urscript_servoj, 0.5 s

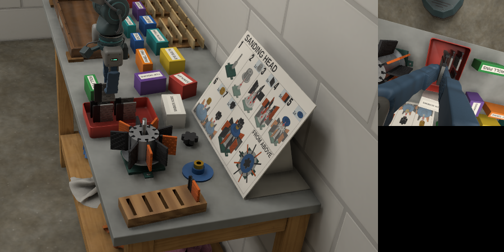R joints -13 43 96 -1 41 17, 600 133 127, 0 -1 -100, 5 100 -1, 5. Torso joints 281. Camera 292 -1296 993, 30 78 -55, 95 -31 8
servoj([-0.2324, 0.7551, 1.6753, -0.0125, 0.7080, 0.2921])
rq_move(242)
set_torso([0.281])

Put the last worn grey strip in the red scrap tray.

servoj([-0.2345, 0.7787, 1.6744, -0.0067, 0.6838, 0.2543])
rq_move(255)
